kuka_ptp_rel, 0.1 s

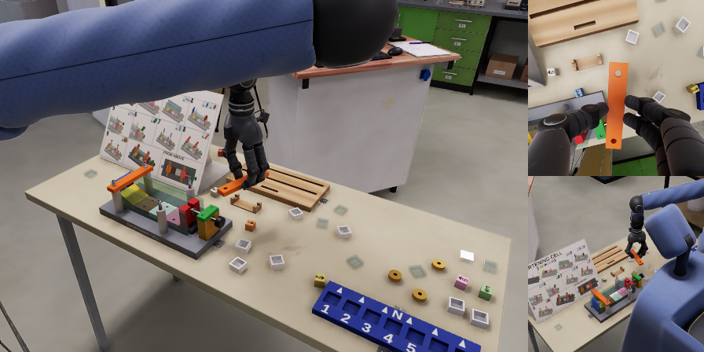R joints 115 61 -123 119 -76 4 -105, 635 -415 183, 0 -3 -100, -34 -94 2, 22, tips 0 -23 176, 15 22 178, -15 22 178. Torso joints 785. Base. Camera -103 -865 727, 75 40 -53, 48 -88 2

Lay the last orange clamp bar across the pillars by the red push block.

PTP_REL {A1 -0.19, A2 -1.78, A3 0.24, A4 2.29, A5 0.69, A6 -0.35, A7 1.30}
GRIP(7.5)
